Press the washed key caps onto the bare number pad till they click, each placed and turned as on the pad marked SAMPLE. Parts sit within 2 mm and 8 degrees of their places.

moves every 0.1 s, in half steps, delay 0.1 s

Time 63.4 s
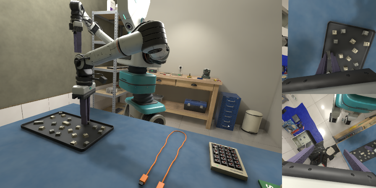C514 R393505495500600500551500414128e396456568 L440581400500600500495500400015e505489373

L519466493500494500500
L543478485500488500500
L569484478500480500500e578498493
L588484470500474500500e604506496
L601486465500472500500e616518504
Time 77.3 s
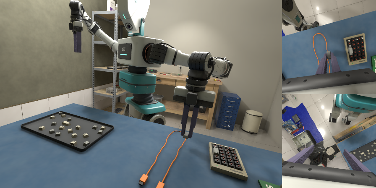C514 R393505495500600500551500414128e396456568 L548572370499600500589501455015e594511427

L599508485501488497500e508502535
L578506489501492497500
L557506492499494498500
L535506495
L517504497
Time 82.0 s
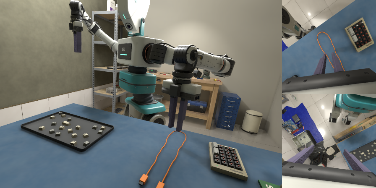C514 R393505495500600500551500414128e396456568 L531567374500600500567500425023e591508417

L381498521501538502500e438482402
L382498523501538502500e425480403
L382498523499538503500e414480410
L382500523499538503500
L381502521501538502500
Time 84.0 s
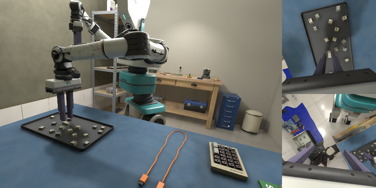C514 R393505495500600500551500414128e396456568 L421576394500600501456501410023e493496376

hold
hold
hold
L502508499
L502518499
L500524500
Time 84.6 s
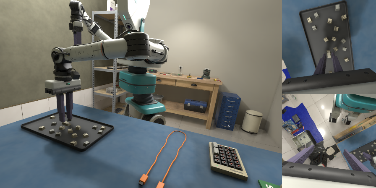C514 R393505495500600500551500414128e396456568 L421578394500600500456500410023e493497376

L498520501
L500514500
L500506500499500498492
hold
L500500500
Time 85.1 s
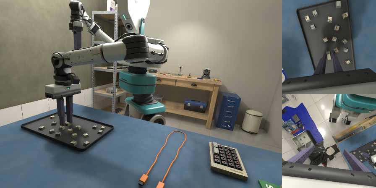C514 R393505495500600500551500414128e396456568 L421581394500600500456500410023e492499376

hold
hold
hold
L500500500500500500492
L500500500500500500492
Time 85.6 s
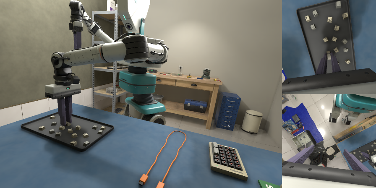C514 R393505495500600500551500414128e396456568 L421581394500600500456500410015e492499376

L500496500500500500493
L500480500
L504464500
L521468496
L545482493500498500500
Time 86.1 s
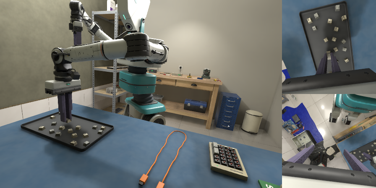C514 R393505495500600500551500414128e396456568 L422576394500600500456500410015e493497376

L572486487
L595486482
L608488479e608490484
L615492479502498499500
L618494480
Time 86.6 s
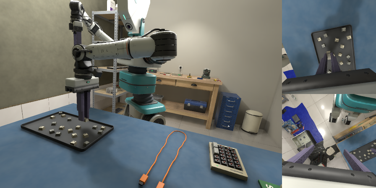C514 R393505495500600500551500414128e396456568 L445573390499600500457499410015e514495371

L618494477
L618494477501498497500
L618496477
L618498477
L619498479
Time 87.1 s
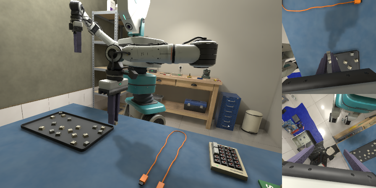C514 R393505495500600500551500414128e396456568 L477571384499600500459500409015e549498376

L619498479499498498500
L618498477e603522584
L616500478e590524590
L616500478501498497500e578520593
L618500477e568514596
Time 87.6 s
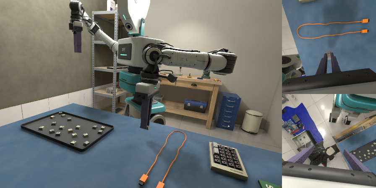C514 R393505495500600500551500414128e396457568 L509571378499600500460500409015e579504398

L618500477e555510595
L616502478e546508592
L616502478499498498500e534504583
L616504478e525498574
L616504478e517496560
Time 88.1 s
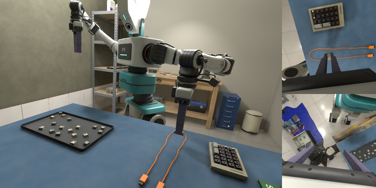C514 R393505495500600500551500414128e396457568 L541571372499600500461500408015e594507424

L616504478499498498500e512500552
L615504477e508502542
L609506478e504496526
L597508481e502498515
L576508485499498498500
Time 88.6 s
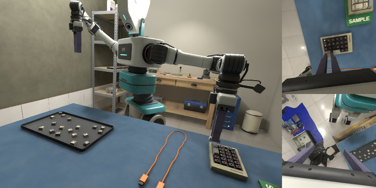C514 R393505495500600500551500414128e396456568 L572572366499600500462500408015e597507437

L555508489
L532506494
L517502497
hold
hold
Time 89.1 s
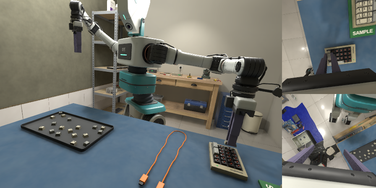C514 R393505495500600500551500414128e396456568 L583574364500600500463500407015e597507438

hold
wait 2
L499508498
L499516498
L499516498
L500512500502502499510
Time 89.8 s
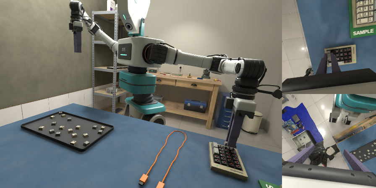C514 R393505495500600500551500414128e396456568 L583575364500600500463500407015e597507438

L500508500502500499505
L500502500500500500500
hold
hold
L500494500
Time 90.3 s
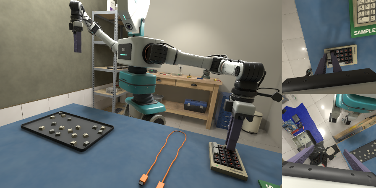C514 R393505495500600500551500414128e396456568 L583577364500600500462500407020e597508438

L502490499500500500487
L503492501
hold
hold
hold
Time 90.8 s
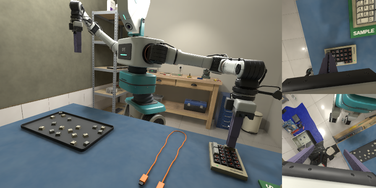C514 R393505495500600500551500414128e396456568 L583576364500600500462500407004e597507438

L500506500
L500512500
L500514500
L500514500
L500516500
hold
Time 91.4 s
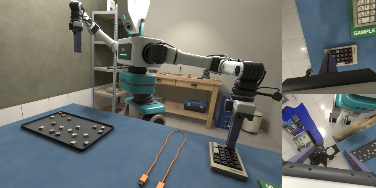C514 R392505495500600500551500414128e396456568 L583577364500600500462500407004e597507438

hold
L499496498
L496480500501500502524e500498500
L477472505e500498500
L454474513500500500500e501494502
L427478520e500496496
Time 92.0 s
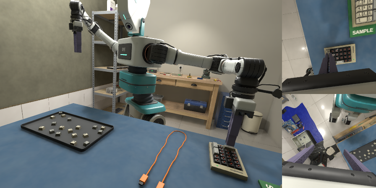C514 R393505495500600500551500414128e396456568 L581574364499600500462500407004e597507438

L405482522e499500491
L391484526e497500481
L383486529e495496465
L381488528501502502500e492496453
L382492530e484502441
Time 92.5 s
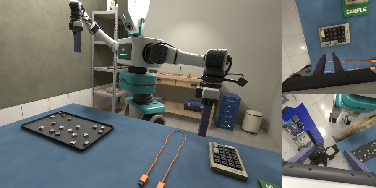C514 R393505495500600500551500414128e396457568 L555569371500600500462500407028e596506434

L382494530e476500428
L382496530501502502500e469496418
L380496531e461494409
L380496531e446490399
L381498528e431486395
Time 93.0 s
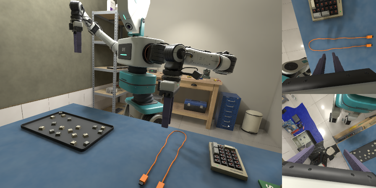C514 R393505495500600500551500414128e396456568 L523567379500600500461500408028e589505413

L381500528e420486397
L380502531501502502500e404486400
L380502531
L382502530
L381504528
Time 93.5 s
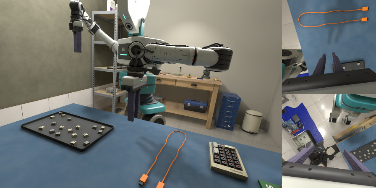C514 R393505495500600500551500414128e396456568 L490567387501600500460500409028e565501385

L381506528
L381508528501502502500
L379508529
L379510529
L381514528499500503500e375494501
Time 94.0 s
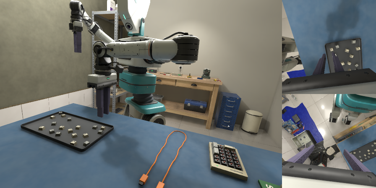C514 R393505495500600500551500414128e396456568 L458569395501600501459501409028e528497371

L382516527e382498511
L390518525499502503500e390504520
L402520522e406510524
L424520515e431508522
L444518509
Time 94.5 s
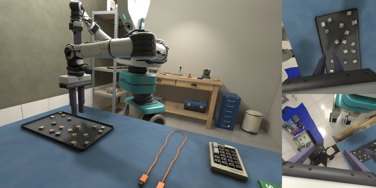C514 R393505495500600500551500414128e396456568 L428573403501600501458501409028e496497375

L466514503
L481508500
hold
hold
hold
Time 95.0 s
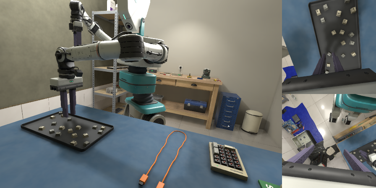C514 R393505495500600500551500414128e396456568 L419576405500600500458501409028e488498378

hold
hold
L499510498
L499520498500498500500
L500522500
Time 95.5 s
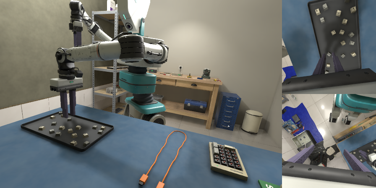C514 R393505495500600500551500414128e396456568 L419578405500600500458500409028e488499378

L500518500
L500510500
L500504500498500501472
L500502500
L500500500500500500500
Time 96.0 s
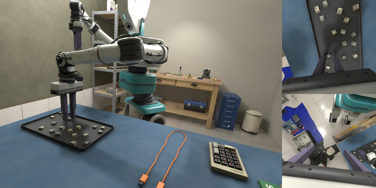C514 R393505495500600500551500414128e396456568 L419581405500600500459500409028e488501378

hold
L500500500
hold
L500498500
L500482500
L504468500
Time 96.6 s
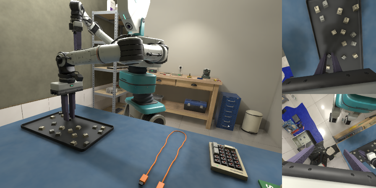C514 R393505495500600500551500414128e396456568 L419581405500600500459500409020e488501378

L522470491500504500500
L545482481500506500500
L570486472500510500500
L591486464502512499500e593488474
L604488458502514499500
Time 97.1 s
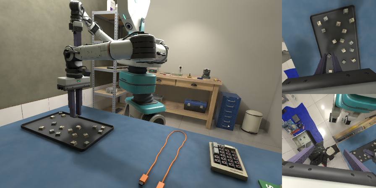C514 R393505495500600500551500414128e396456568 L431574400499600500453499412020e498498374

L611492455501516497500
L615494453501516497500
L615494453499516498500
L615494453499516498500
L613496454501516497500
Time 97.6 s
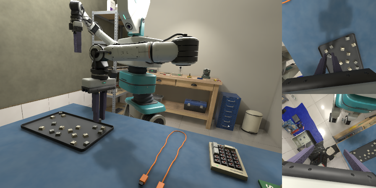C514 R393505495500600500551500414128e396456568 L461572388499600500441499419020e532498372

L613498454501516497500
L613498454499516498500
L613498454499516498500
L613500454501516497500e595514568
L612500453499516498500e585520571
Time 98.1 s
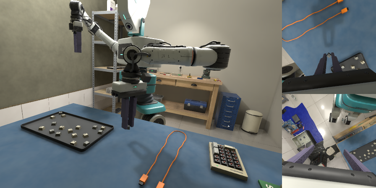C514 R393505495500600500551500414128e396456568 L492571375499600500429500429020e564500384

L612500453499516498500
L613500454499516498500
L613500454499516498500
L613502454499516498500e544504562
L613502454500516500500e534504554
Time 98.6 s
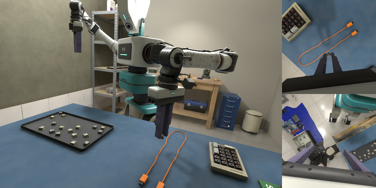C514 R393505495500600500551500414128e396456568 L523571363499600500420499441020e584503404

L612502453499516498500e526502545
L612504453499516498500e517504534
L612504453499516498500e512504526
L612506453499516498500
L605508457499516498500
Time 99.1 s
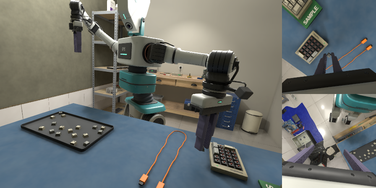C514 R393505495500600500551500414128e396456568 L554572350499600501412499453020e591504415

L593508460499512498500
L572508468499508498500
L552508477499506498500
L531504485
L516502492
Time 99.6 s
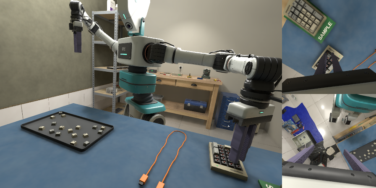C514 R393505495500600500551500414128e396456568 L575574342499600501408499461020e590503415

L507502496
hold
hold
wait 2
L498506501e500508500
L498512501499500498500e500512500
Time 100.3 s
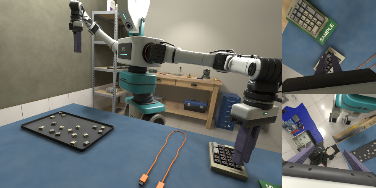C514 R393505495500600500551500414128e396456568 L576574341500600500408500461020e590503415

L500514500e500508500
L500512500500500500510
L500508500500500500505
hold
hold
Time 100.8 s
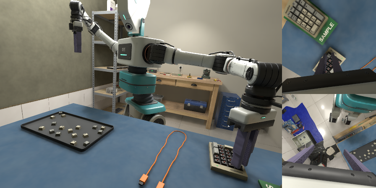C514 R393505495500600500551500414128e396456568 L576577341500600500408500461020e590505415

L500498500
L500492500
L500488500500500500481
hold
L500498500
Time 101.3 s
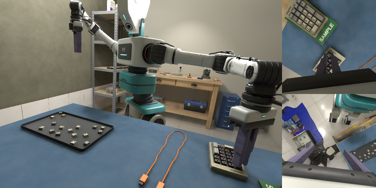C514 R393505495500600500551500414128e396456568 L576576341500600500408500461005e590504415

hold
hold
L500506500
L500514500
L500516500
L500514500
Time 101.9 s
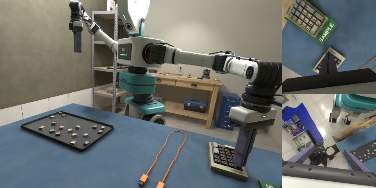C514 R393505495500600500551500414128e396456568 L576577341501600500408500461003e590505415

L500514500
L502514499501500502500
hold
hold
L500496500
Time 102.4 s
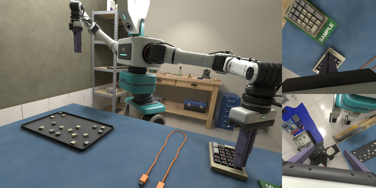C514 R392505495500600500551500414128e396456568 L576577341500600500408500461003e590505415

L497480499500500500523
L479472504500496500500
L455474512500490500500
L429480514500486500500
L409482520500482500500
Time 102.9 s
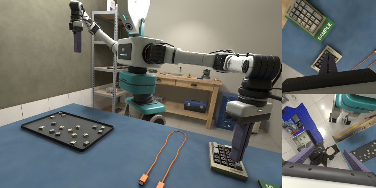C514 R393505495500600500551500414128e396456568 L571572342500600500409500458011e590503415

L395484524500478500500e489502479
L387486524501476502500e485508472
L383490524501476502500
L384492526501476502500
L384494526501476502500
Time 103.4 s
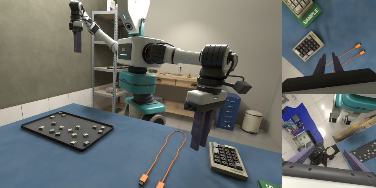C514 R393505495500600500551500414128e396456568 L543568348500600499420500441026e587503409

L383494524501476502500
L383496524501478502500
L383498524501478502500
L384498526500476500500
L384500526500476500500
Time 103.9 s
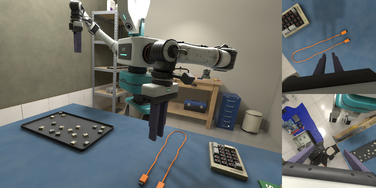C514 R393505495500600500551500414128e396456568 L511567355500600500434500425026e575501394

L384500526501476502500
L383502524501476502500
L383504524501476502500
L383504524499476503500
Re500500500 L384506526498476501500e398490465
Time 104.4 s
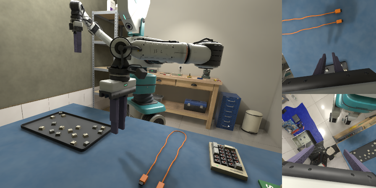C514 R393505495500600500551500414128e396456568 L479567362501600500453500412026e552499377

L384508526500476500500e390488472
L383506524501476502500e391492481
L385510523499478503500e388498491
L386514525498478501500e388500500
L386518525498478501500e389504508
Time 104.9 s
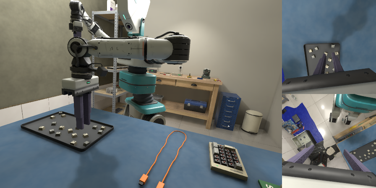C514 R393505495500600500551500414128e396456568 L447569369501600500474500403026e522497371

L393520522499480503500e396506516
L406520519499484503500
L427520515499488503500
L448518512499492503500
L470514505
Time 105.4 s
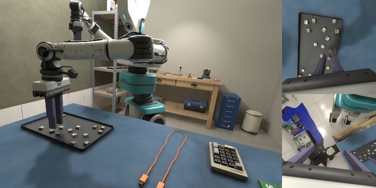C514 R393505495500600500551500414128e396456568 L420575375500600500491500400026e495499375

L486508500
L494504499
hold
hold
hold
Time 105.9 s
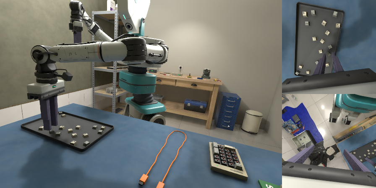C514 R393505495500600500551500414128e396456568 L416577376500600500492500400026e491500377

hold
L500508500
L500518500499502498500
L500520500
L500516500
L500510500
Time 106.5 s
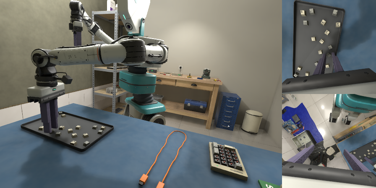C514 R393505495500600500551500414128e396456568 L416580376500600499491499400026e490502377

L500504500500500500474
L500502500
hold
hold
hold
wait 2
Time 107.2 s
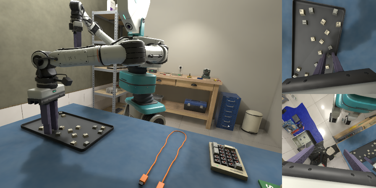C514 R393505495500600500551500414128e396456568 L416581376500600499491499400026e490502377

hold
L500498500
L500482500
L504468500
L523470495500504500500
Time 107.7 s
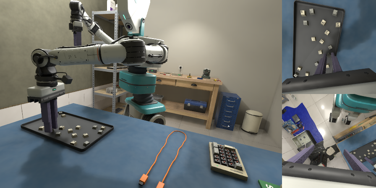C514 R393505495500600500551500414128e396456568 L416578376500600499491499400020e490502377

L547480492502510499500
L573486485502516499500
Re500500500 L594486481502520499500e594488476
L608488476500524500500e610490480
L617490476502526499500e614494489
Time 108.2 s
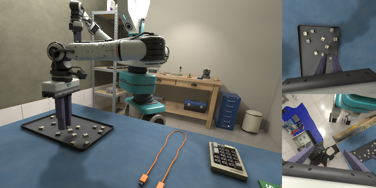C514 R393505495500600500551500414128e396456568 L434573372500600499478499402020e506499372

L620492476502524499500
L620494476502524499500
L619496475501526497500
L619496475501526497500
L619496475501526497500
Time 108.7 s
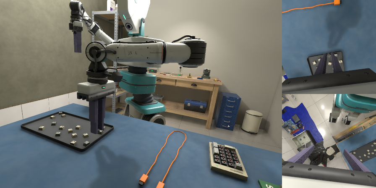C514 R393505495500600500551500414128e396456568 L466571365499600500455499411020e538499373

L619498475502524499500
L618498477502524499500
L618500477499526498500
L619500475499526498500e583510564
L619500475499526498500e574514564
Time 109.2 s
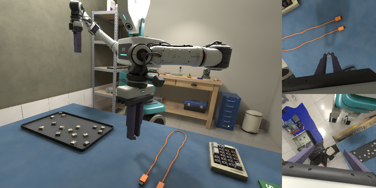C514 R393505495500600500551500414128e396456568 L499571359500600500435500424020e566500386

L617500476502524499500
L619502475502524499500
L619502475499526498500
L619502475499526498500
L619504475499526498500e531506549
